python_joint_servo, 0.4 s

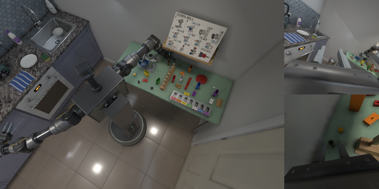R joints -20 90 -61 67 -40 -11 40, -39 -881 53, -52 -48 -71, -68 74 0, 36. L joints 66 75 -79 34 -34 101 -121, 489 661 349, 55 -83 2, -81 -53 26, 41. Torso joints 866. Base. Camera -501 90 1489, 28 -26 -92, -75 -66 -5
right.servo_j([-0.342, 1.573, -1.062, 1.170, -0.699, -0.201, 0.701])
right.gripper.move(0.036)
left.servo_j([1.156, 1.306, -1.380, 0.587, -0.594, 1.757, -2.116])
left.gripper.move(0.041)
torso.move(0.866)
base.move(0.000, 0.000, 0.000)

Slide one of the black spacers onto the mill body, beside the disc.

right.servo_j([-0.336, 1.523, -1.058, 1.080, -0.687, -0.183, 0.652])
left.servo_j([1.156, 1.305, -1.380, 0.586, -0.594, 1.757, -2.116])
